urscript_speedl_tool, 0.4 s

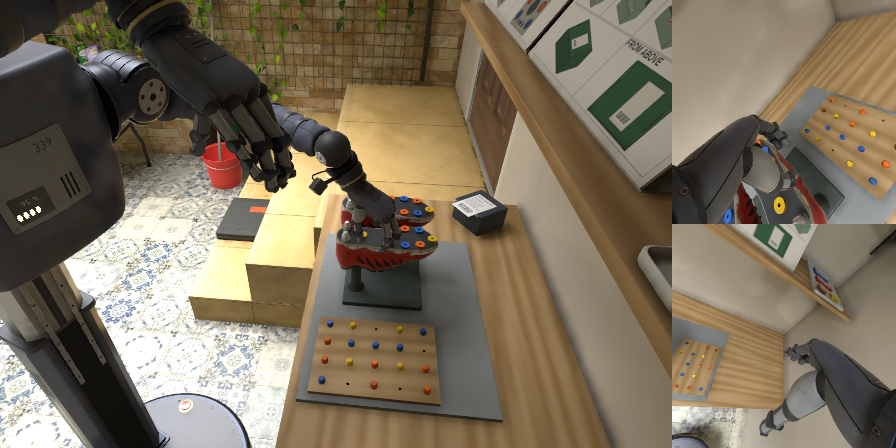R -105 231 415, 0 100 0, 89 0 -45, 96, tips 15 -12 123, 21 106 124, 4 106 125, -13 107 122, -28 104 102. L 81 606 718, 0 100 0, -90 0 44, 38, tips 15 -22 124, 24 -72 125, 6 -77 125, -10 -40 65, -22 -39 59. Base. Camera 843, 0 61 79, 100 0 0

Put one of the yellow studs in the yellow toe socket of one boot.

speedl(in_tool([0.000, 0.000, 0.000, 0.00, 0.00, 0.00]), a=5) # right
rq_move(0) # right
set_thumb([0.000, 0.000, 0.000]) # right
set_index([0.000, 0.000, 0.000]) # right
set_middle([0.000, 0.000, 0.000]) # right
set_ring([0.000, 0.000, 0.000]) # right
set_little([0.000, 0.000, 0.000]) # right
speedl(in_tool([0.041, -0.116, 0.071, 0.00, -0.02, -0.19]), a=5) # left
rq_move(194) # left
set_thumb([0.002, -0.013, -0.002]) # left
set_index([0.000, 0.005, -0.002]) # left
set_middle([0.000, 0.012, -0.002]) # left
set_ring([0.000, 0.000, 0.000]) # left
set_little([0.000, 0.000, 0.000]) # left
set_base([0.000, 0.000, 0.000])
